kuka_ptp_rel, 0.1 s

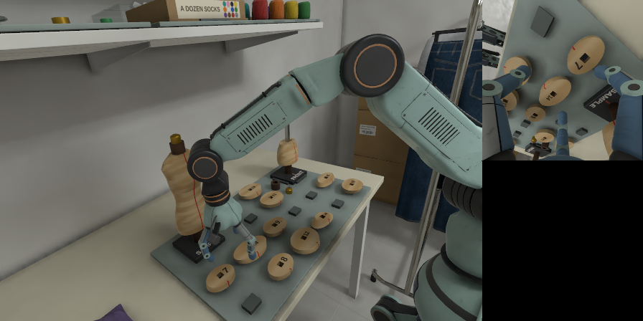R joints -48 31 83 -12 65 41, 355 386 110, -4 -11 -99, 98 21 -6, 103, tips 0 -59 147, 51 30 146, -51 30 146. Torso joints 156. Base. Camera -63 650 569, 72 -55 -41, -64 -76 -10

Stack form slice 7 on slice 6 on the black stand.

PTP_REL {A1 -0.73, A2 0.70, A3 0.04, A4 0.86, A5 -1.55, A6 2.45}
GRIP(102.9)
